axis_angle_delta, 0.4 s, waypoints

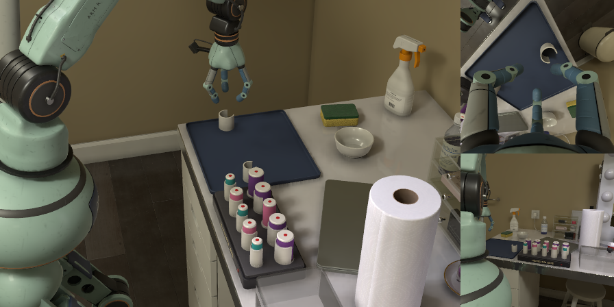R 426 256 127, 0 -1 -100, 91 42 -1, 52, tips 0 -34 146, 29 17 146, -29 17 146. Base. Camera 88 -1325 1101, 17 79 -58, 98 -22 0

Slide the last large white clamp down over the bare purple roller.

position: 0.5 3.2 -4.4; rotation: 0.80 0.02 -0.60 0.9; gripper: 5.2; thumb: 0.0 0.0 0.0; index: 0.0 0.0 0.0; middle: 0.0 0.0 0.0
base: -0.1 0.0 0.0
